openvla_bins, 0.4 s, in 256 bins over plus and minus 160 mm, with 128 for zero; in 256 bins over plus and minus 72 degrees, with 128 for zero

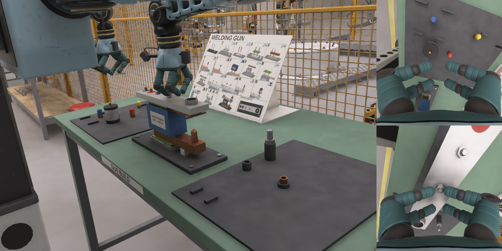R -35 -75 918, 9 94 33, 43 -34 84, 12, tips 19 -14 109, 19 14 109, -19 14 109, -19 -14 109. L -270 -176 1222, 9 94 34, 64 -31 70, 18, tips 19 17 109, 19 -17 109, -19 -16 109, -19 17 109. Base. Camera 381, -9 -94 -33

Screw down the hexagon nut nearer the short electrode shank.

129 126 131 126 106 120 3 128 135 128 128 127 128 128 122 129 128 134 128 128 128 128 128 128 128 40 128 128 128 128 128 128 128 128 128 128 128 128 128 128 128
